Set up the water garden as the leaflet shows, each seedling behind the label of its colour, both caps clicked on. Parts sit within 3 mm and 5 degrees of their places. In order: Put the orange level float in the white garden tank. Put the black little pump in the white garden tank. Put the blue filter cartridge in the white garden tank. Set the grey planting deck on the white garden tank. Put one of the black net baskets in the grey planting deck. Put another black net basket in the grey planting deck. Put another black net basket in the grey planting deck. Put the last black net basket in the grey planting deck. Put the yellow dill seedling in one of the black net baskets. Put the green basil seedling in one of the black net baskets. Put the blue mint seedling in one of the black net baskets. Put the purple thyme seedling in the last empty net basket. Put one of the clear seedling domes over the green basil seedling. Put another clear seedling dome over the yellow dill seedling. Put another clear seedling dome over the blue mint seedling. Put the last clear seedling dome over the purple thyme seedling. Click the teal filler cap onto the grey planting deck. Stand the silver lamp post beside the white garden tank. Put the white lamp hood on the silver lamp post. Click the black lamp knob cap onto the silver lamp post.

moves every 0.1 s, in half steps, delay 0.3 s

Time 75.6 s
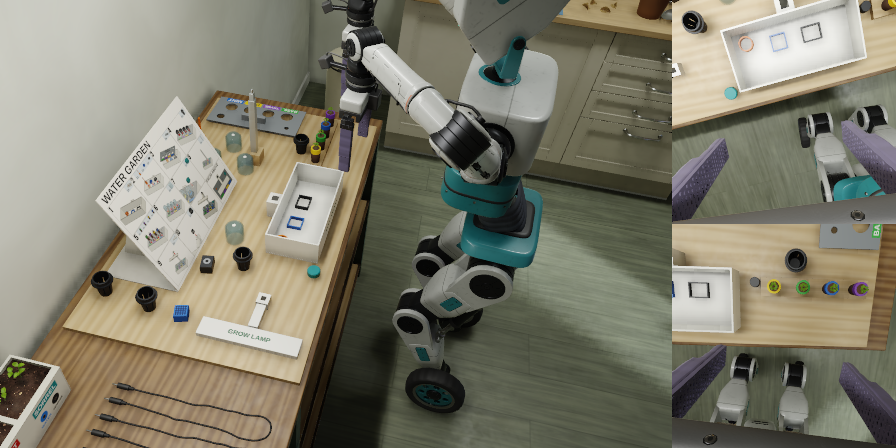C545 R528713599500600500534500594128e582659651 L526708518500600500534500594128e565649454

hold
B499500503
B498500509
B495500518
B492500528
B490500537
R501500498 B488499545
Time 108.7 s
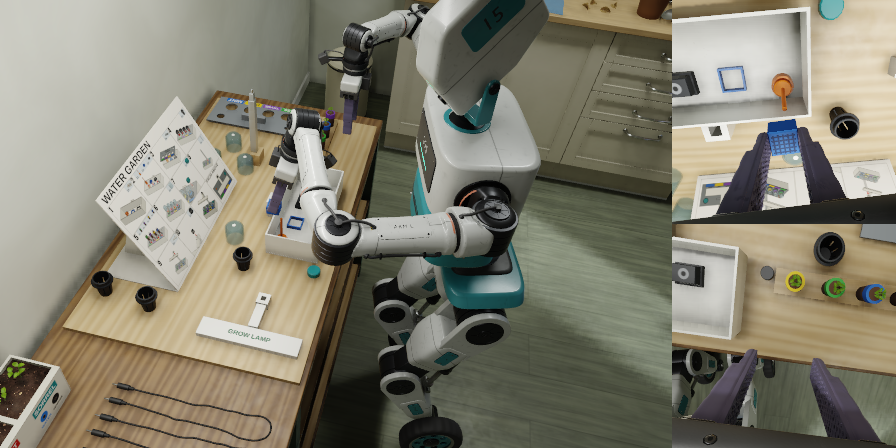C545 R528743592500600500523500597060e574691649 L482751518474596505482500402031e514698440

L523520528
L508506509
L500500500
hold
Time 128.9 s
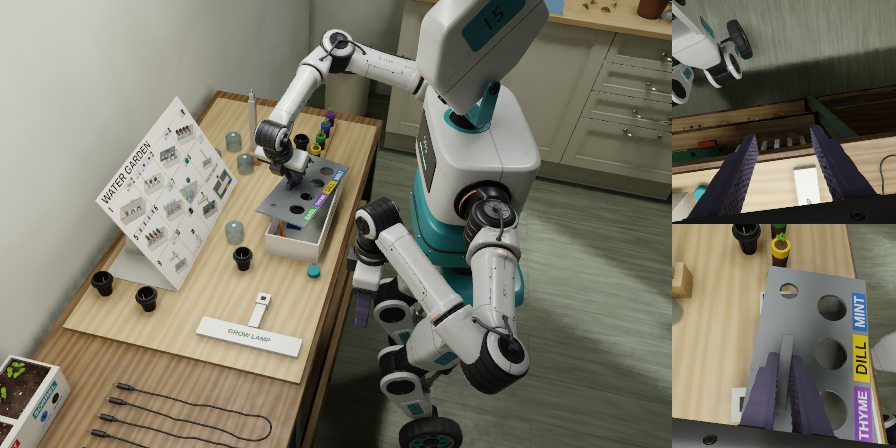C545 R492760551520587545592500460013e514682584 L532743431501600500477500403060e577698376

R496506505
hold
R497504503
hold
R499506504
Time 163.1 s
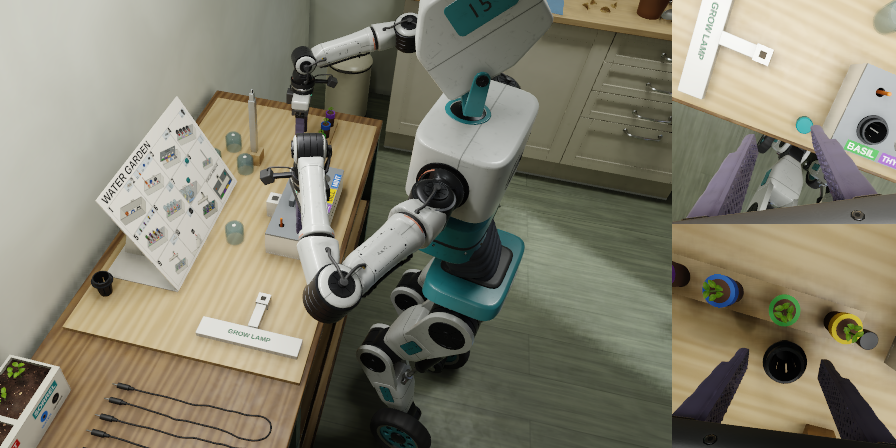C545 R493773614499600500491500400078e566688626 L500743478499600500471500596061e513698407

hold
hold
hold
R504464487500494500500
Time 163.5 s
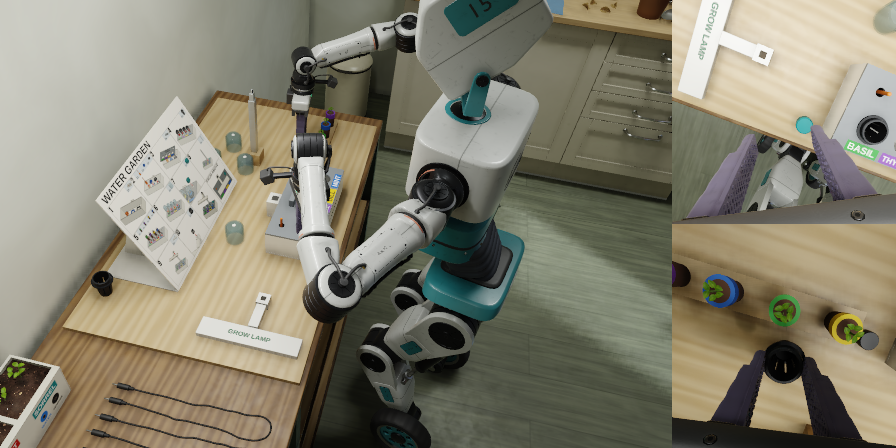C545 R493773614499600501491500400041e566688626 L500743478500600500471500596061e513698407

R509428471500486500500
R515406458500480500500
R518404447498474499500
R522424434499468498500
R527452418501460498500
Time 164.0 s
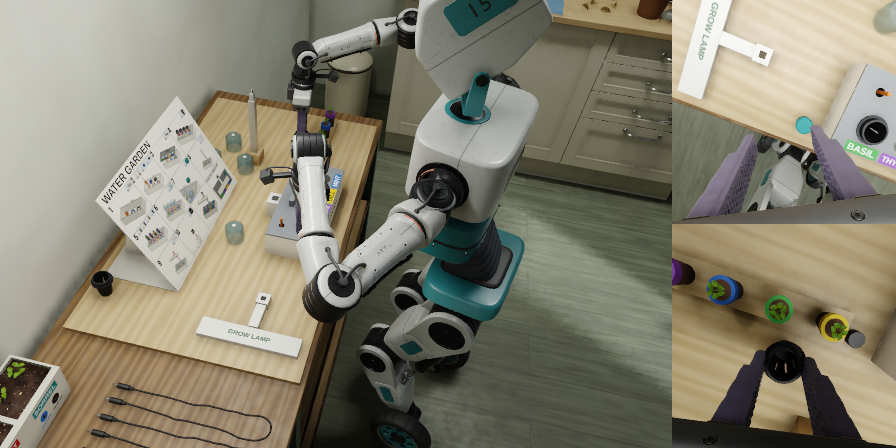C545 R494766611499600501496501400041e567683626 L500743478500600500471500596061e513698407

R532480401500452500500e494474484
R536498388498446499500e487482479
R537510384498442499500
R536514386498444499500
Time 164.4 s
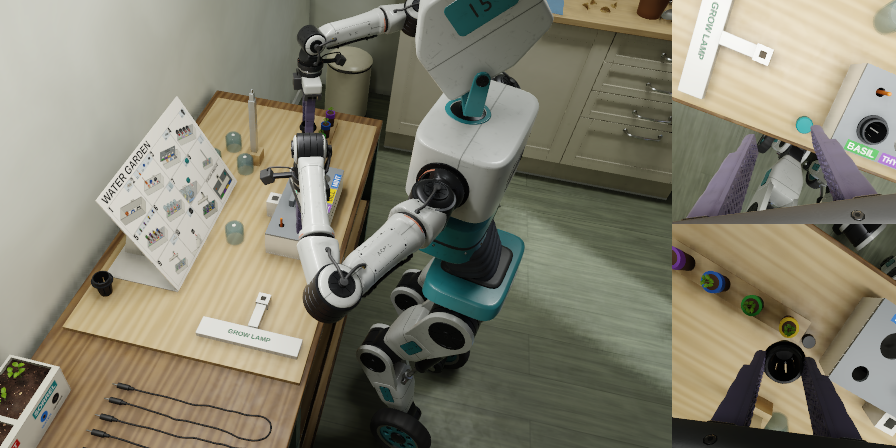C545 R499749596499600500521500402041e569675624 L500743478500600500471500596061e513698407

R532514401499452498500
R526510422499462498500
R515506457498480499500
hold
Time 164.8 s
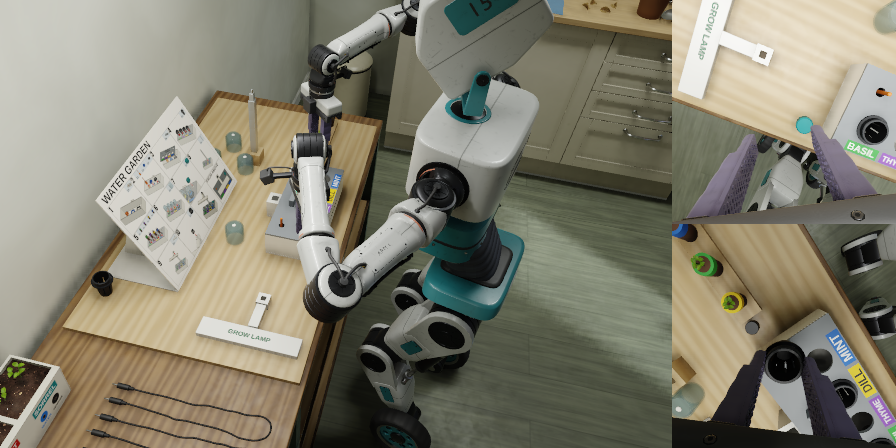C545 R507750571499600500559500420041e565672619 L500743478500600500471500596061e513697407

hold
R499500502500500500500
R500504500
R500522500
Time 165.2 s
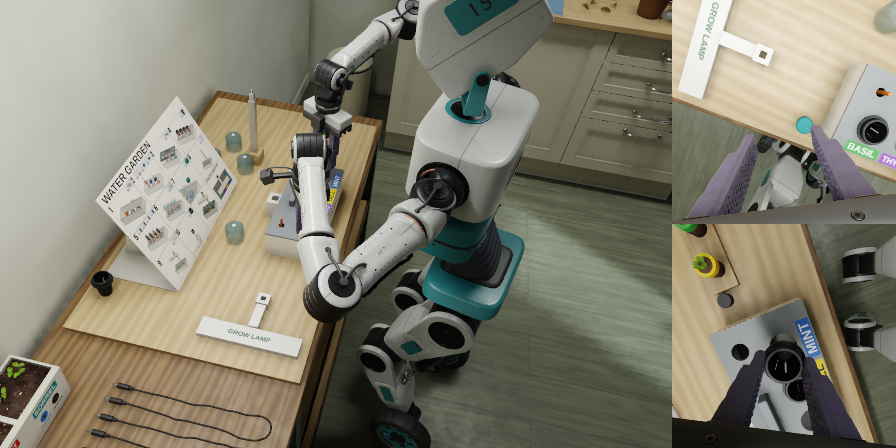C545 R511752560500600499573500431041e562672615 L500743478500600500471500596061e513697407

R499542502
R499550502
R499546502
R500536500
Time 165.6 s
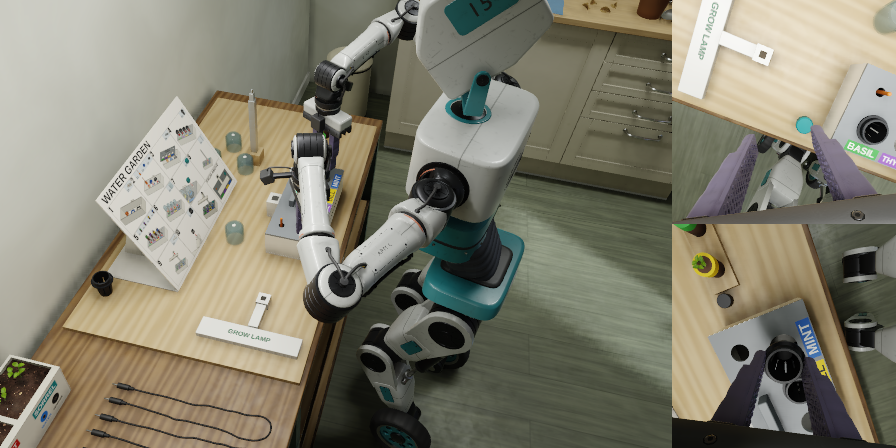C545 R511754560500600499573500431041e561673615 L500743478499600500471500596061e513697407

R500526500
hold
R500502500
hold
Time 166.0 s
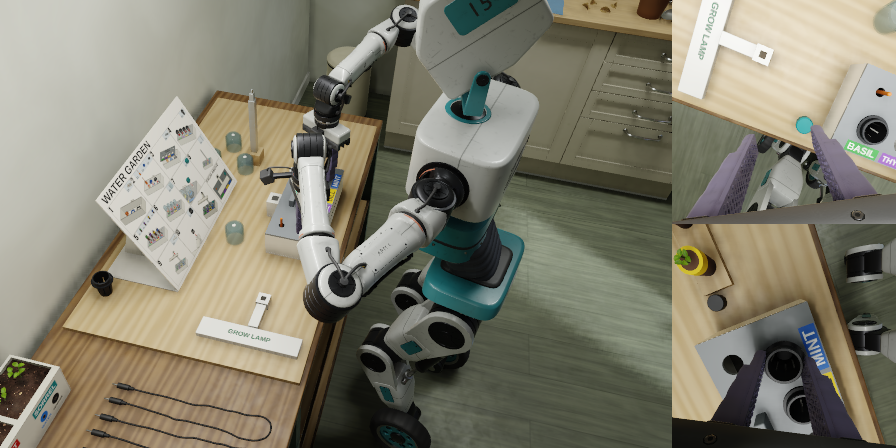C545 R511764561500600499573500431041e559678615 L500743478499600500471500596061e513697407

hold
R500500500500500500517
hold
hold
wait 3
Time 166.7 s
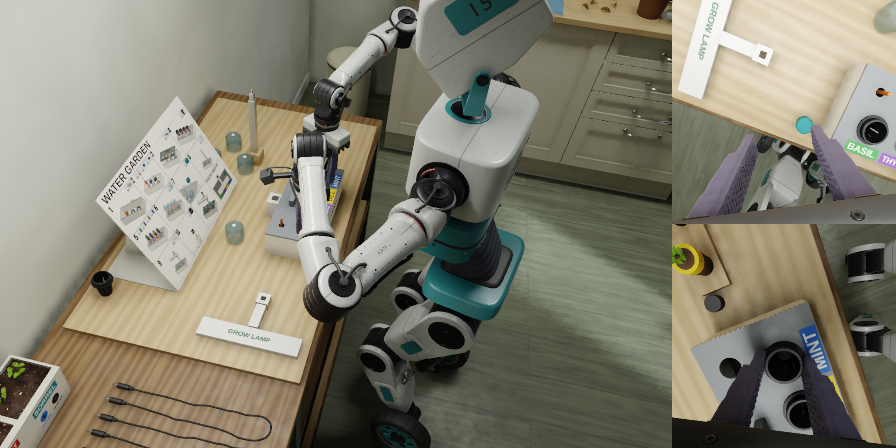C545 R511765561500600500573500431041e559679615 L500743478500600500471500596061e513697407

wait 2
R500488500
R500476500
R498466499
R499464502
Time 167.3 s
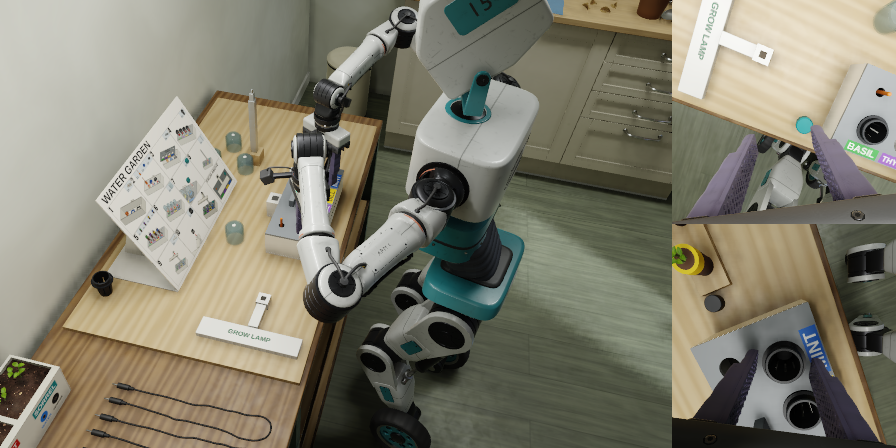C545 R511765561500600500573500431058e559679615 L500743478500600500471500596061e513697407

R500476500
R500492500
hold
hold
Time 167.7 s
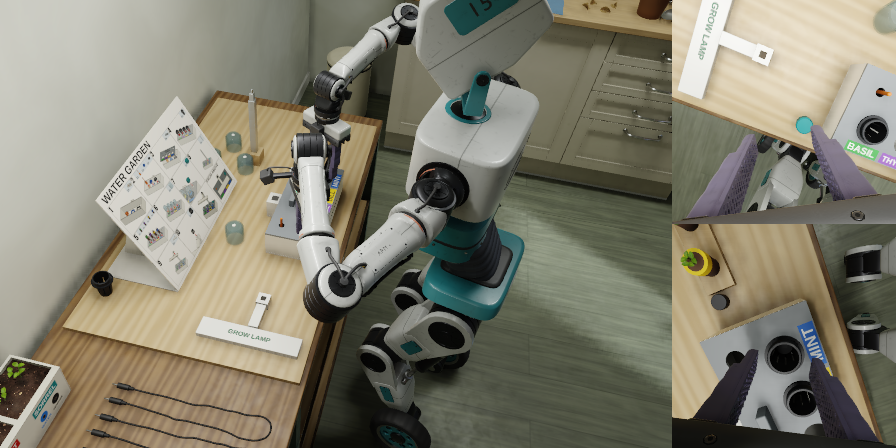C545 R510759561500600500573500431058e560676615 L500743478500600500471500596061e513697407

hold
B500500499
B500500490
B500500473
B500500456
R501500502 B500500445
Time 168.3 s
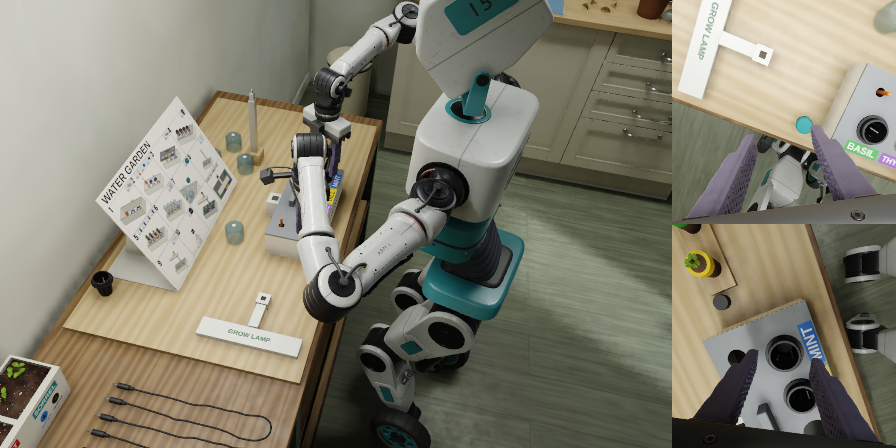C545 R511758561500600500573500431058e561676615 L500743478500600500471500596061e513697407

R501500502 L499500502 B500500441
B500500445
B500500456
B500500473
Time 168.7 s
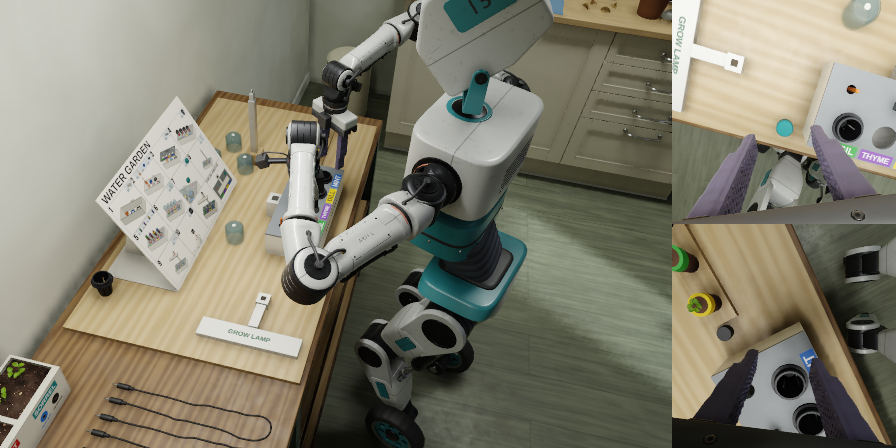C545 R517758571500600500564500423058e573676620 L497743490500600500483500599061e500697418

R499500498
L501500498
R499500498
hold
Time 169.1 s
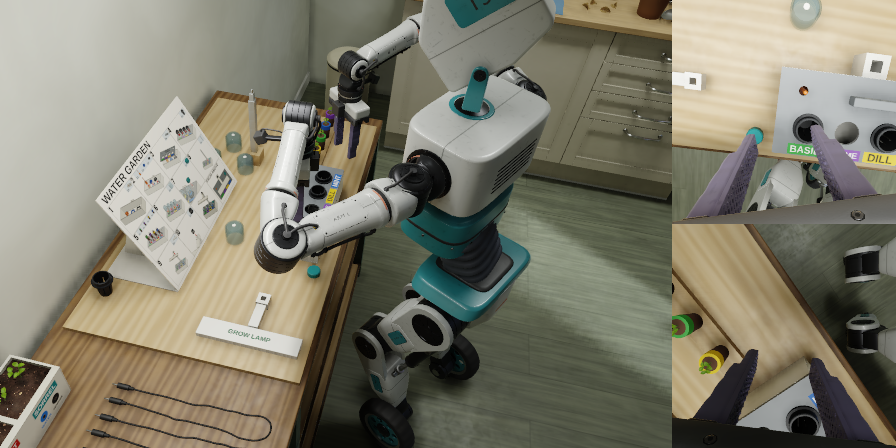C545 R526758583499600499553500415058e588676623 L494743505500600500496500600061e488697433

L500500500
hold
hold
L472492489500482492493
